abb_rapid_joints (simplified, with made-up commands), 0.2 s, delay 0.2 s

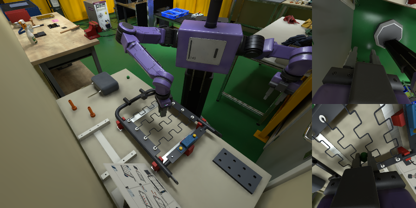R joints 114 37 60 102 -48 -87 -44, 498 -149 159, 0 -1 -100, 81 59 -1, 23. L joints 147 96 52 134 -29 -137 63, 341 350 251, 0 0 -100, -50 -87 0, 40. Torso joints 756. Base. Camera 979 -17 750, -65 -22 -73, -31 95 -2
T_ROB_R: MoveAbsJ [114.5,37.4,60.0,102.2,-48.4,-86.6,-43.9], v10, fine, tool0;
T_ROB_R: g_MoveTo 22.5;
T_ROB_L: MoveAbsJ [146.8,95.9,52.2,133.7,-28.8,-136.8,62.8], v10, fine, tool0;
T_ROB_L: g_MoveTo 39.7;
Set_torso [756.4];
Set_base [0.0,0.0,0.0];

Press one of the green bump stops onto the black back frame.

T_ROB_R: MoveAbsJ [109.7,14.5,65.8,87.7,-43.9,-86.8,-40.0], v500, fine, tool0;
T_ROB_R: g_MoveTo 0.3;
T_ROB_L: MoveAbsJ [146.9,95.9,52.3,133.7,-28.7,-136.9,62.8], v10, fine, tool0;
Set_base [-0.1,0.0,0.0];
